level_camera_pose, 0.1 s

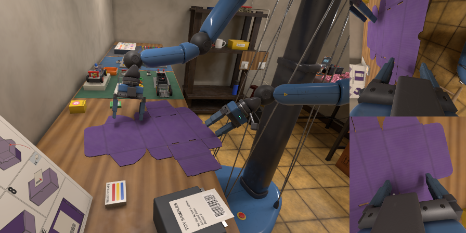R -159 401 705, -4 89 -46, -94 -18 -28, 94. L 184 414 677, -73 68 -1, 66 71 25, 71. Base. Camera 441, 3 48 88, 100 -7 0
R460600426496589454406482472094 L546604419427568499566571525071 B500500500

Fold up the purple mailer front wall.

R460604426496589454406482472094 L542607419427568499566571525071
